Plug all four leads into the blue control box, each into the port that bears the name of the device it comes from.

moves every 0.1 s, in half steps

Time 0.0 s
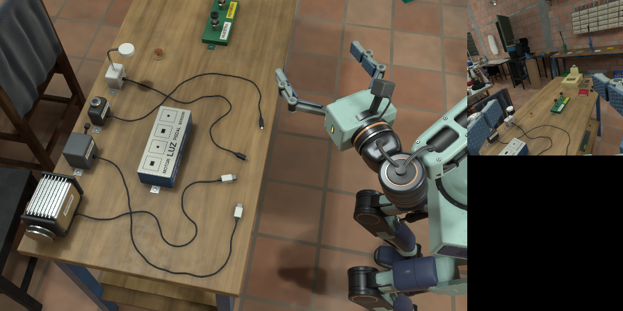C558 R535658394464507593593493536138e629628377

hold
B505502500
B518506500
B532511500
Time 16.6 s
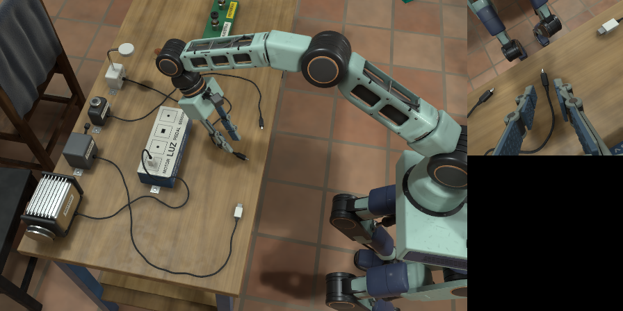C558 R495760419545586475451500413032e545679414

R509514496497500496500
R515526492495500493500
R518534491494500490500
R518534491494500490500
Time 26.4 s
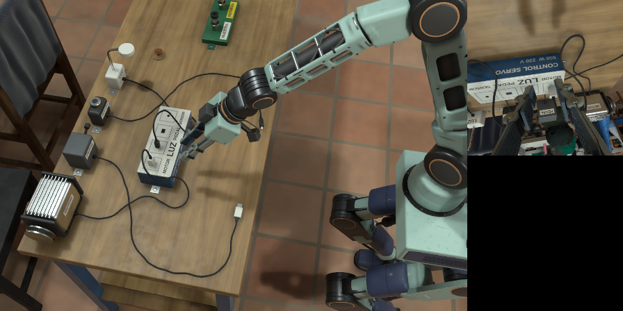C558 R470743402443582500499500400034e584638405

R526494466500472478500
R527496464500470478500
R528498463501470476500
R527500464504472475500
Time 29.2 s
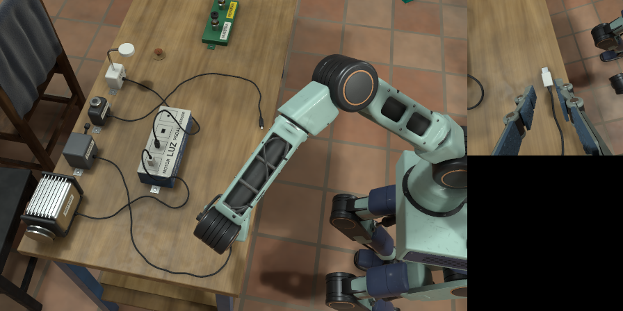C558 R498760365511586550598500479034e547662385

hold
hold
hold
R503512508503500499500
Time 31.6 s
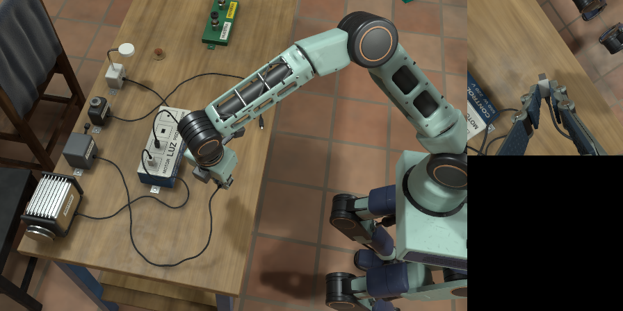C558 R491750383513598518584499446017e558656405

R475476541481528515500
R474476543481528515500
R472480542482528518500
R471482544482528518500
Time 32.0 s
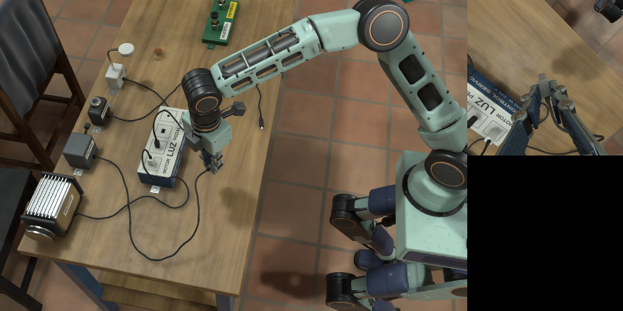C558 R484745393501600500569499428017e565654413

R471482544484528519500e532496539
R471484544485528521500
R471486544485528521500
R471488544486528522500
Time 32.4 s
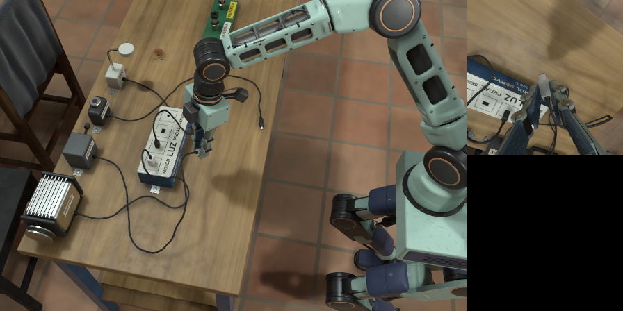C558 R478741401487599491554499416017e572653420

R472492542487528520500
R473494540489526521500
R471494539490526524500
R471496539492528525500
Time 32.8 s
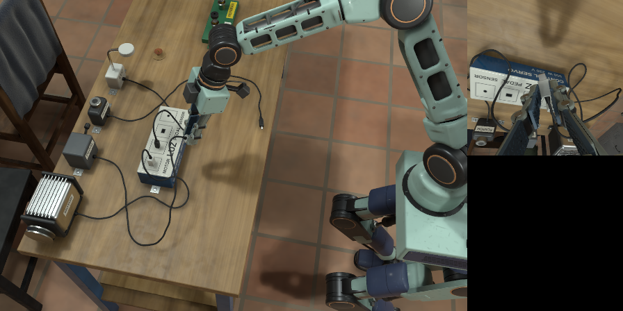C558 R471740411466593487534499406017e578651424

R472498537492530525500
R473502536494528524500
R474504534496528525500
R474506529496528525500
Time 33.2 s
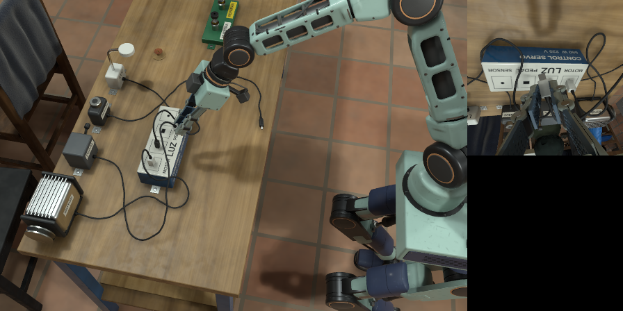C558 R465741419447585492513498401017e583649425

R475508528498528526500
R475512523499528524500
R477514519501528525500
R478516516502526523500
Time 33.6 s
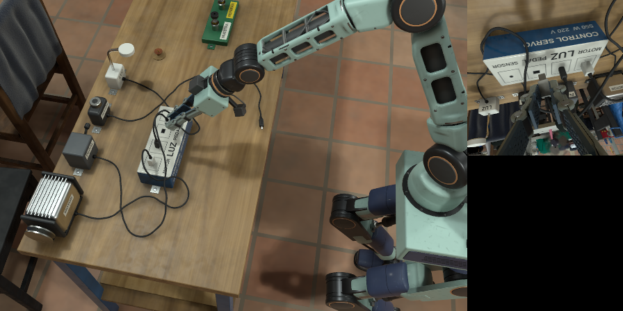C558 R460744424432573504492498400017e581645417

R483516511502522523500
R484516510503518521500
R484516510504514518500
R487518507504510513500
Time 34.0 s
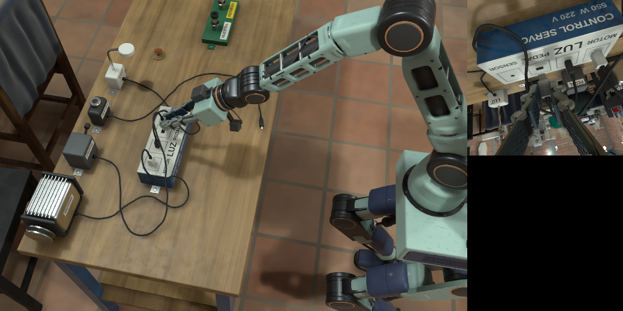C558 R456747426424563512482497402017e573643402

R491518504503506511500
R495510504
R497504501502502501500
hold
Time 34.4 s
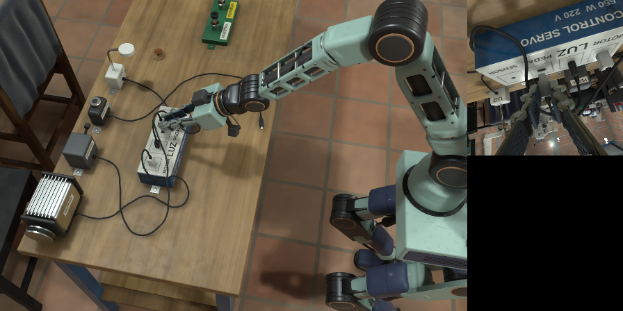C558 R455749427421559516478498402017e569645398

hold
hold
R502502501
R503506499500498500500
R501508498
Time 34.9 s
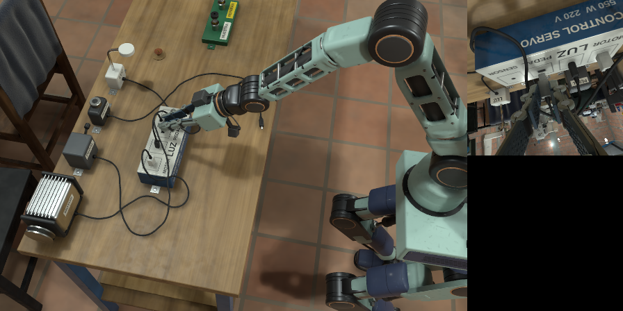C558 R455750427421559516479498402017e569645397

R500510500
R500512500
R500512500
R503512499
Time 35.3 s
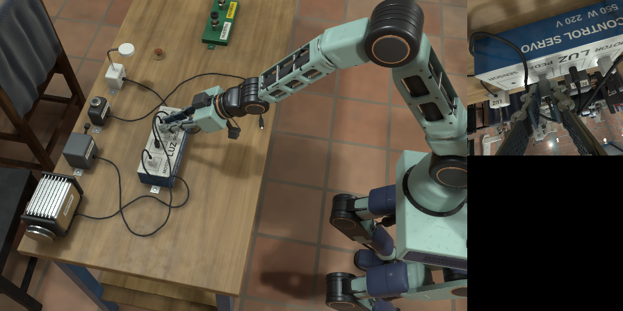C558 R455751427421559516479498402017e567646398

R503514499
R503518499
R503522499
R503524499
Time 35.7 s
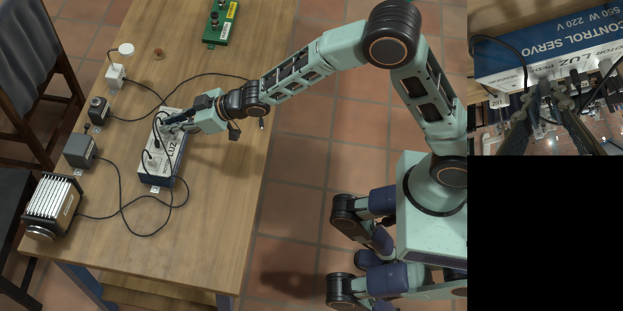C558 R455753427420558516479498402017e566646398

R503524499
R503528499
R503532499
R504536500
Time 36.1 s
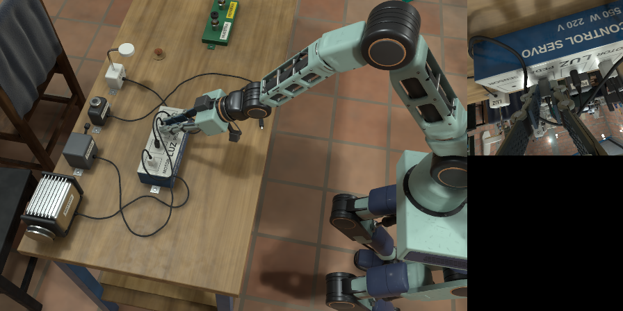C558 R456753427419557516479498402017e565647397

R504540500
R505544498
R505544498
R505546498
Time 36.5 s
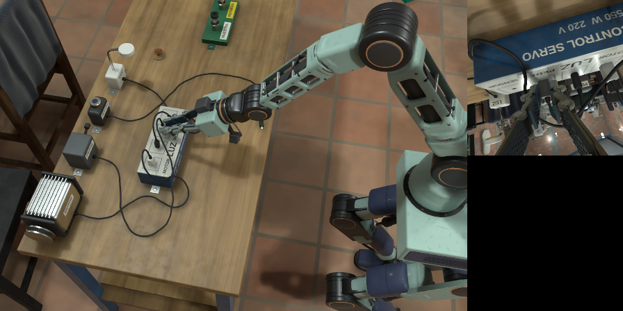C558 R455754427419556516479498402017e564648397

R505552498
R505554498
R495506502499500497500
R495506502499500497500
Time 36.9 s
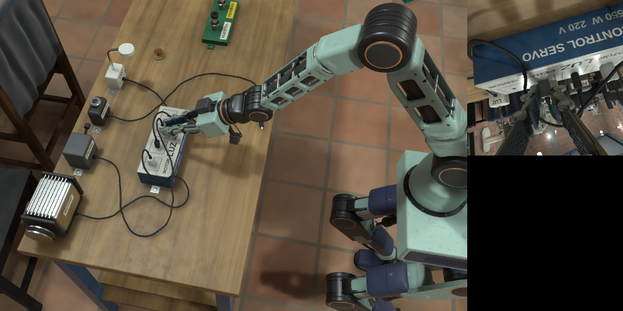C558 R455754427418555517479499402017e564648397

hold
hold
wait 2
R497502501
R497496501
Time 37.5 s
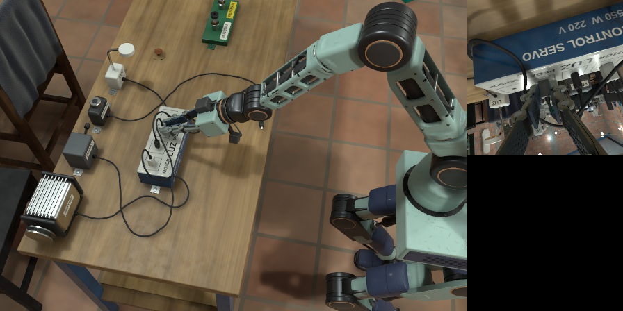C558 R455754427418555516479498402017e565648397

hold
hold
R497496501501500503515
hold
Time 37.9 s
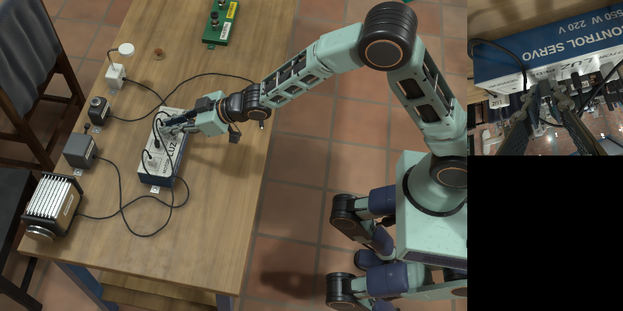C558 R455754427419556516479498402019e565647397

hold
hold
R512494499499500497500
R528480498
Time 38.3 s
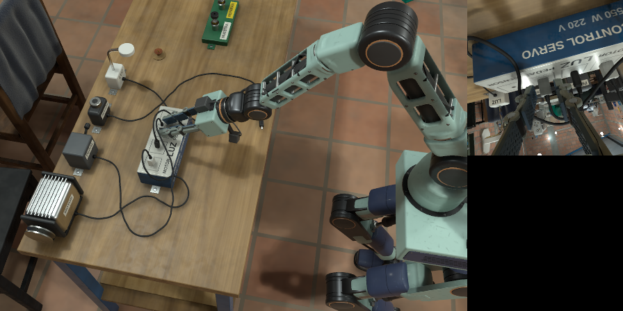C558 R456753427419556516479498402032e566647397

R543470499497500492500
R552470504495500479500
R554470509494504472500
R554474514493512470500
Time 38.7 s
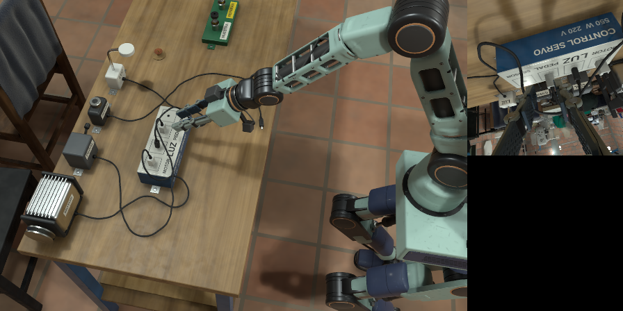C558 R466747428426566515478498402032e578639399

R551480515491518469500
R546486515492522471500
R544490516491524473500
R540492514490526475500
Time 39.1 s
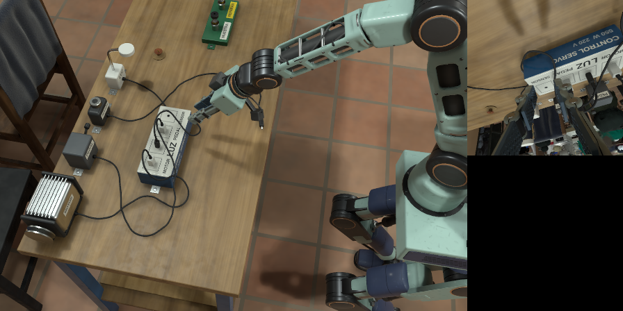C558 R477743430445581521463499407032e584636398

R542496519489528474500
R542498519488526476500
R542500519487526478500
R543500522487526478500
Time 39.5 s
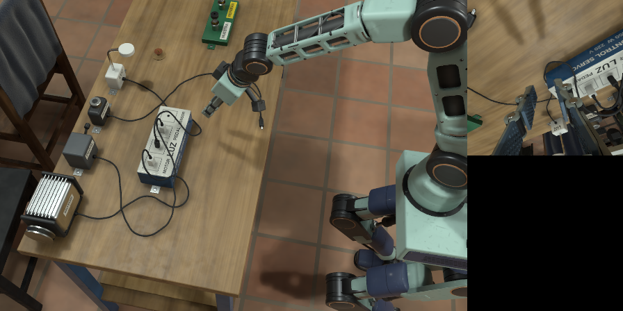C558 R486742435465591522445499417032e584636397

R543502522484526478500
R542504524483526480500
R542506524481526479500
R540510523481526479500
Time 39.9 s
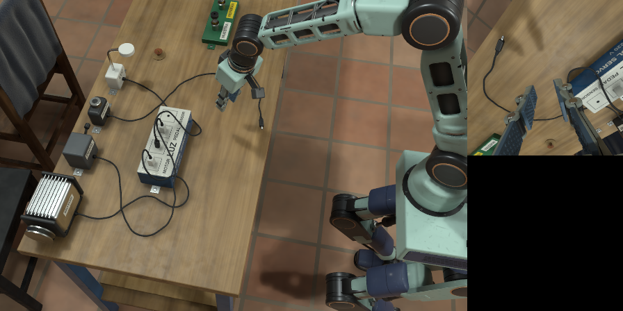C558 R495743439484597515430499429032e581638401

R538512522480526481500
R540512523480526483500
R536512523479526485500
R534514522479526485500
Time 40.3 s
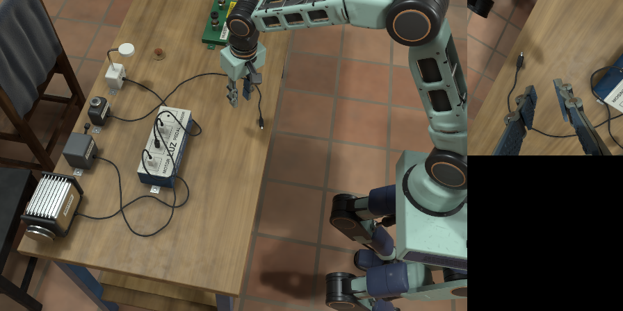C558 R503745444498600502417499444032e578643408

R533518519478524486500
R531520518477526488500
R529520517477526488500
R528522516476526490500
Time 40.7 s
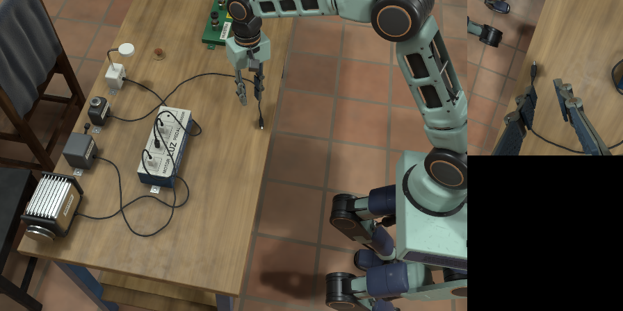C558 R510749448507598484408500462032e574648416

R524524515475526492500
R523524512475526492500
R518526509474524494500
R515526505476524494500
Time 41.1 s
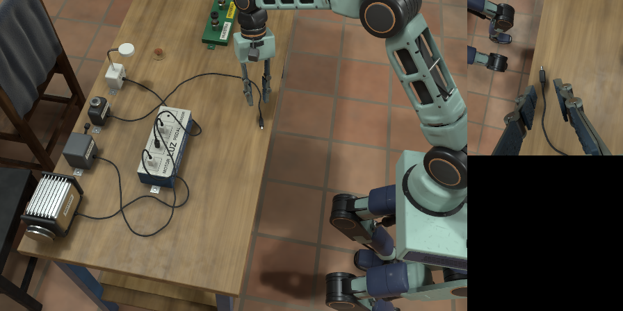C558 R515754451507593464402500480032e573656426

R512526504479522496500
R508522502483518498500
R506518501487514500500
R503514499491508500500
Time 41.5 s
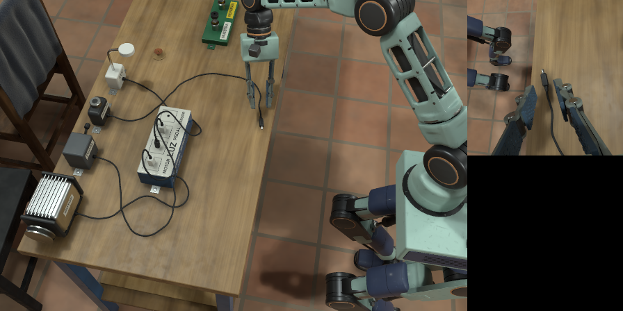C558 R517759451503587451400500494032e573661432

R501510498494504499500
hold
R501502498
hold
